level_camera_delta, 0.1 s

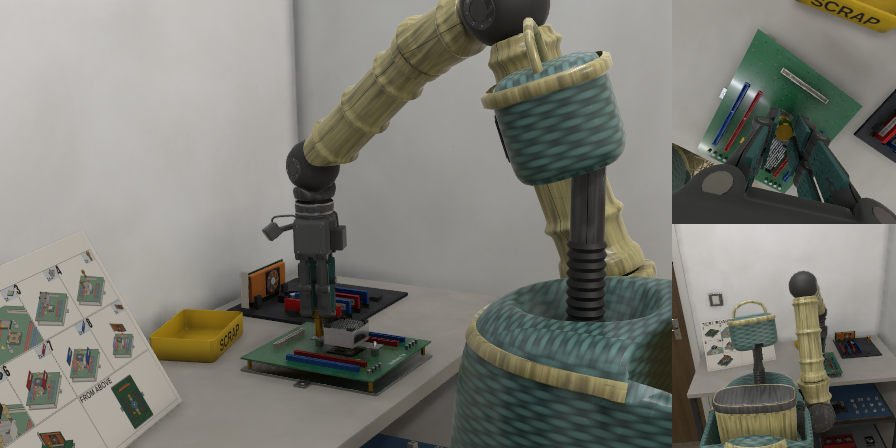R -46 540 1779, 0 100 -1, 23 1 97, 22. Base. Camera 642, -1 22 97, 100 3 0

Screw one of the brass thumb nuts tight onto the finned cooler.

R500499500500532499498 B500500500
